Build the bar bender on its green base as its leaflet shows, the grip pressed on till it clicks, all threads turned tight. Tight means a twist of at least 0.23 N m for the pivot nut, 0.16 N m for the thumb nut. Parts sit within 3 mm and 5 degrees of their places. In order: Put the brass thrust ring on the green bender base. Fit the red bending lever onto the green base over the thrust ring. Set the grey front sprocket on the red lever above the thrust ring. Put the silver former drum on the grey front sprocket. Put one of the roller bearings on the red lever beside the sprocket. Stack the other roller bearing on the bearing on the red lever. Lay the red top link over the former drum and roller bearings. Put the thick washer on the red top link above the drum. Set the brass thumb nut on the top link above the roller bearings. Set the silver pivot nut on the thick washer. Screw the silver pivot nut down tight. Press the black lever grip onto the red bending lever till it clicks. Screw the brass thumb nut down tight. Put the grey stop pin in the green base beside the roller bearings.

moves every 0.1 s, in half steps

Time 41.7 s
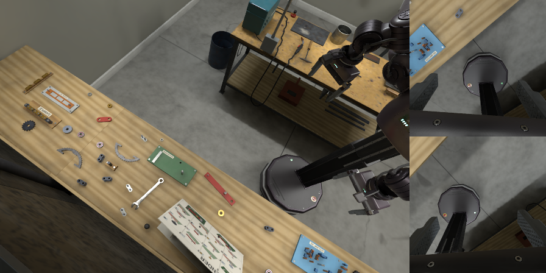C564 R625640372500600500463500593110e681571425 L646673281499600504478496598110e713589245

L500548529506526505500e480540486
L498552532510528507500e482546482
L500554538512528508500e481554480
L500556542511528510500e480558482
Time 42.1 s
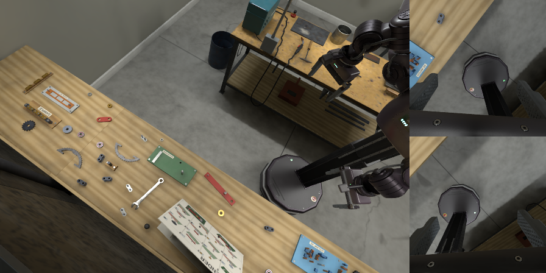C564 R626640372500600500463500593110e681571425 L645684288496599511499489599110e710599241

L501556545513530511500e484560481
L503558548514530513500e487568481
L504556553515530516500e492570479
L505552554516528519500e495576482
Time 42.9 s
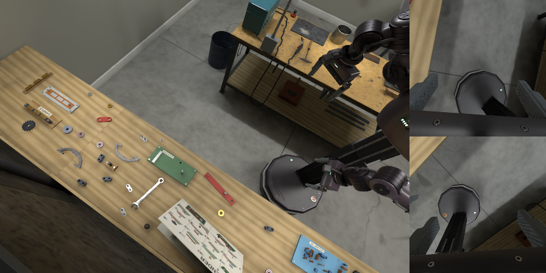C564 R625640372500600500463500593110e681571425 L645708311482592536543475587110e709630233

L507536541512514526500e527584486
L508532535509510527500e532582489
L508528526508506526500e537580493
L502522519505504527500e542578496
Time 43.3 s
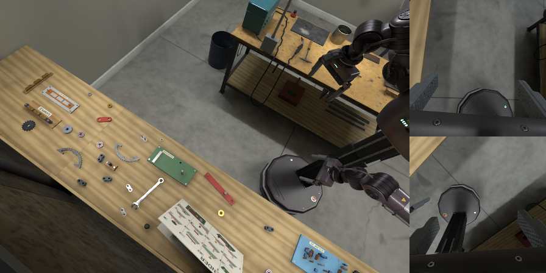C564 R626640372500600500463500593110e681571425 L646715319468584544555479581110e715648231

L490508511503502530500e547576500
L466484501503498535500e547570503
L441458489500496542500e544566510
L424442479498492546500e540566519
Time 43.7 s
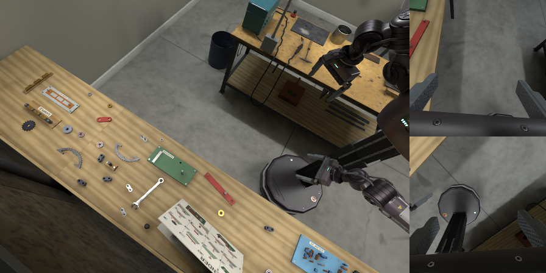C564 R626640372500600500463500593110e680571425 L639712319447572545558493581110e726664231

L424440477498486541500e533570529
L437446483498480532500e526576543
L450456485499474524500e521578557
L463470476502470514500e524576565
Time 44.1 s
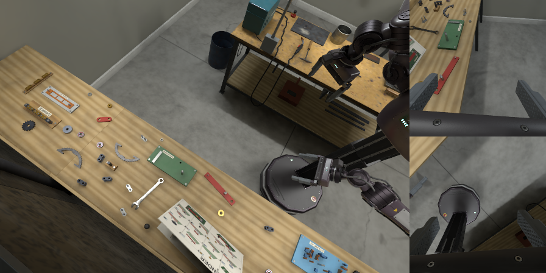C564 R625640372500600500463500593110e680571425 L624701315425556534546507588110e732680240

L475486459502466505500e531572570
L488504441501462498500e536566573
L503524428503460490500e541558573
L518542420502462483500e543550572
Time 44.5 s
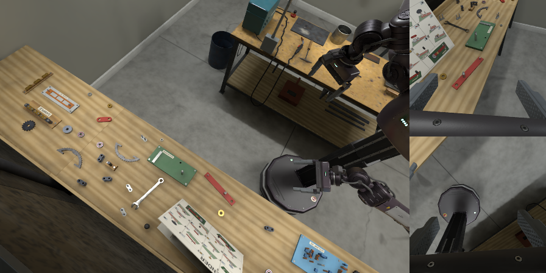C564 R626640372500600500463500593110e680571425 L620702302419558513520506598110e741695255

L534556416502464477500e546542571
L549568417502466472500e547534569
L564578422504468469500e546528566
L578582431506470465500e543522563
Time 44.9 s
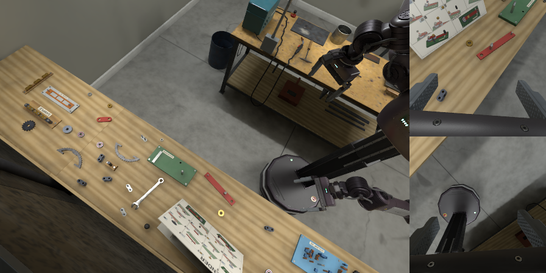C564 R626640372500600500463500593110e680571425 L630717284432573495496502600110e752703271

L587584440507472463500e542514560
L593582449507476463500e540508555
L598578458508480464500e537506549
L598572467508482466500e534502545
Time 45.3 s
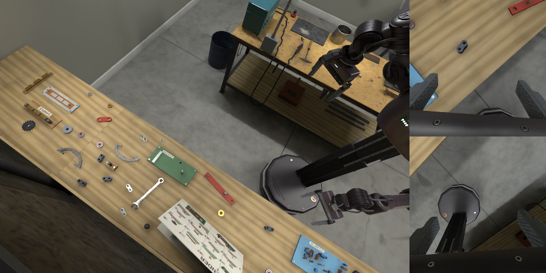C564 R626640372500600500463500593110e680571425 L650736272457590490478501597110e762705284

L594564474508484469500e531500542
L589554485509486471500
L580544490508490475500
L572536493508492479500
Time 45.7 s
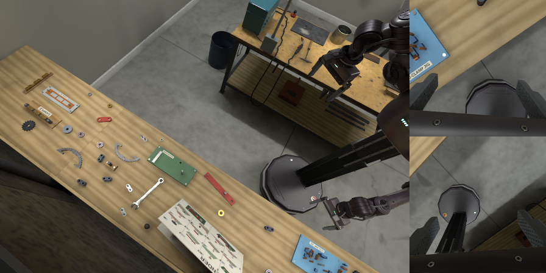C564 R626640372500600500463500593110e680571425 L670749268479597492468500595110e770705292

L560530495506492483500
L547522498504494487500
L534514499504496491500
L518506500503498495500
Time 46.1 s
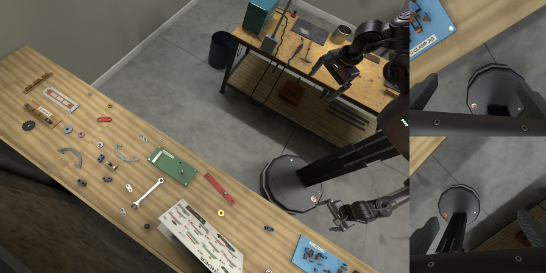C564 R626640372500600500463500593110e680571425 L681754267489599496464500593110e773704297

hold
hold
hold
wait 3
L504498500
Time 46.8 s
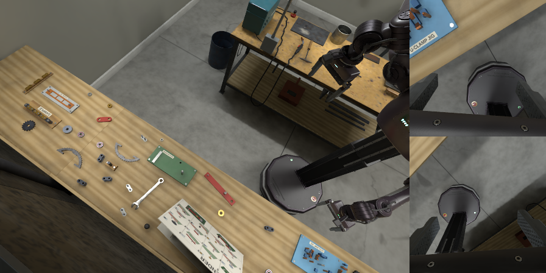C564 R626640372500600500463500593110e680571425 L681754267490599496463500593110e773704296

hold
hold
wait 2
R503502504500498500500
R501506507500494500500
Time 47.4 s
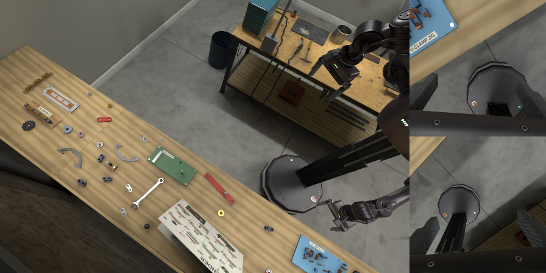C564 R625640372500600500463500593110e680571425 L681754267490599496463500593110e773704297

R501510512500490500500
R501514516498488499500
R501518521498484499500
R500522527498480499500
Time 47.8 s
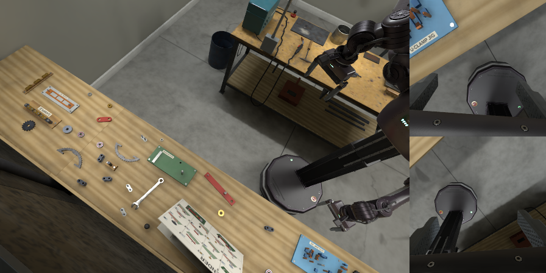C564 R625643376501600499454501589110e680573428 L681754267490599496463500593110e773704297

R501528529496476498500
R503534530495472497500
R504540533495468497500
R506548534495464497500
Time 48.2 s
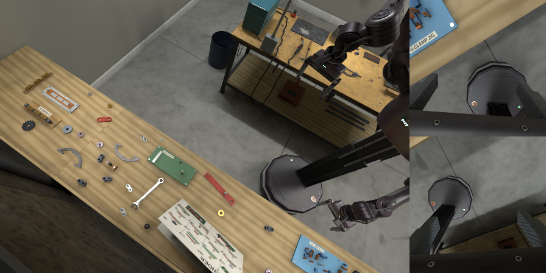C564 R625651383503600496436505577110e680577435 L681754267490599496463500593110e773704297

R509554531493460497500
R515560529490458497500
R517568528486456498500
R520578523480452499500
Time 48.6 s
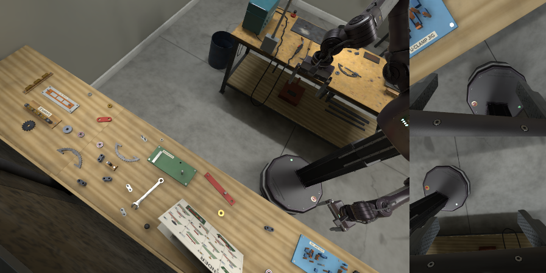C564 R627665389508599490416512552110e680585444 L681754267490599496463500593110e773704297

R521584512477454502500
R520588501473460505500
R512586488471470506500
R506584478469484505500
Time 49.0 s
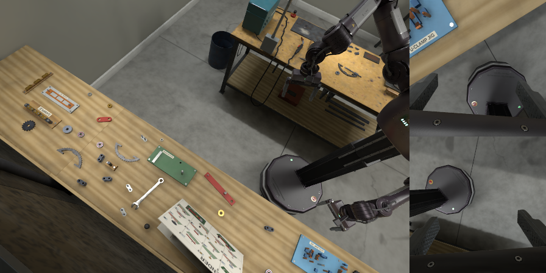C564 R630684390511596473404517521110e681600455 L681754267490599496463500593110e773704297

R498582472468496507500
R491584467468506507500
R490584462469516505500e508594526
R492584461470522503500
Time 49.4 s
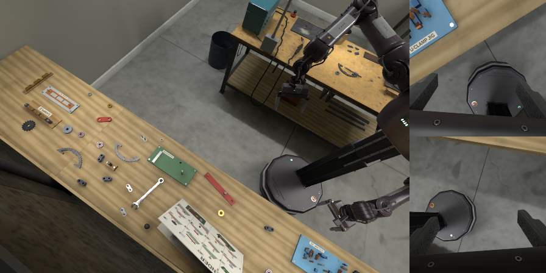C564 R628703383506586450404518520110e682621462 L681754267490599496463500593110e773704297

R495586455472524502500
R500588449473528500500
R509590444475530497500
R513588440477530498500
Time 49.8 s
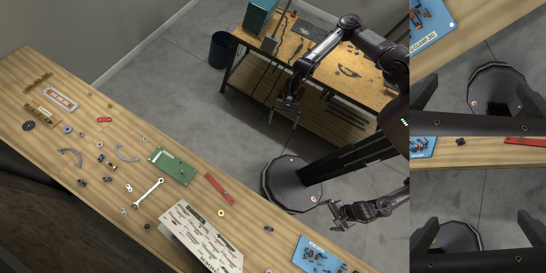C564 R628723373495574433409525534110e686644463 L681754267490599496463500593110e773704297

R519586432478528496500e529606481
R527584429481528493500e531598473
R528576423486530493500
R526570422489530495500
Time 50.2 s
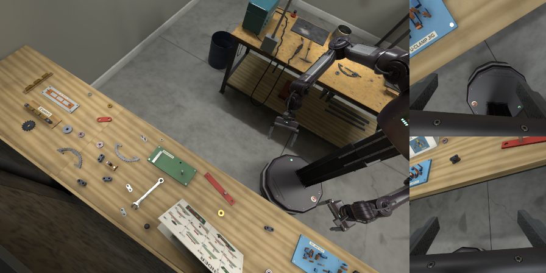C564 R632742357483564425420534548110e693667457 L681754267490599496463500593110e773704297

R517560428496528500500
R503548437503528504500e540580448
R485538453510530507500e544576441
R471532473518530509500e541568438
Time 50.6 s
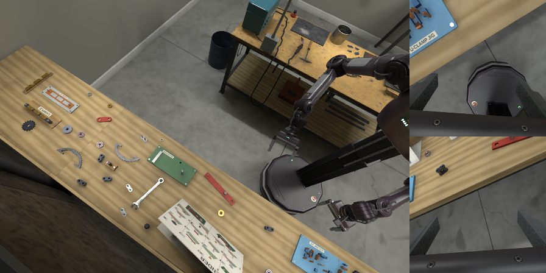C564 R632754343466564432431533565110e702685446 L681754267490599496463500593110e773704297

R461526493525530508500e538558434
R462522510531528504500e536550435
R471520524535524497500e533542436
R484520534533522491500e531536440
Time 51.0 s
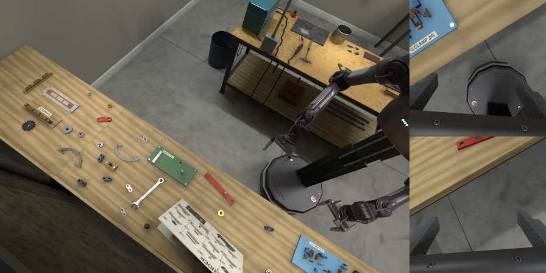C564 R624759344452576456446515583110e710696432 L681754267490599496463500593110e773704296

R494520539530520488500e529530443
R507522541528516483500e527526444
R519520538527514480500e524522445
R528518534525512476500e523518447
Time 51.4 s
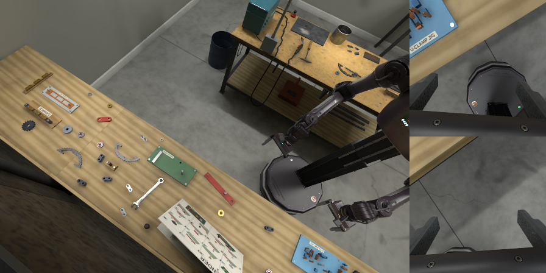C564 R625764352459589480458501591110e717702420 L681754267490599496463500593110e773704297

R535516528519508474500e520514450
R540514524517506473500e517510455
R543512521515504474500e515508459
R543510516511504477500e514506462
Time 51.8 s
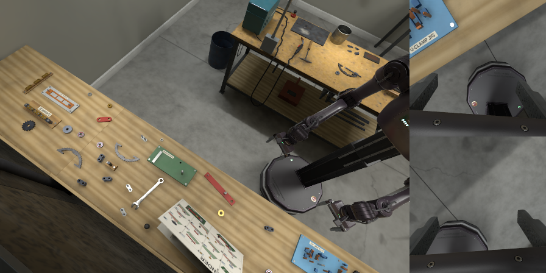C564 R633767358477597493462497593110e722704410 L681754267490599496463500593110e773704297

R543508512509504477500
R540504508506502478500
R534502508505500480500
R529502505503500484500
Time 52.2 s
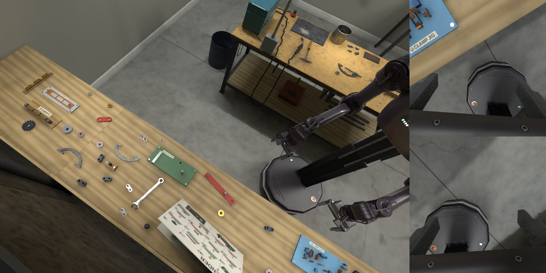C564 R642769360493600499463499593110e725705403 L681754267490599496463500593110e773704297

R523502502503500488500
R517500502502500492500
R511498501
hold
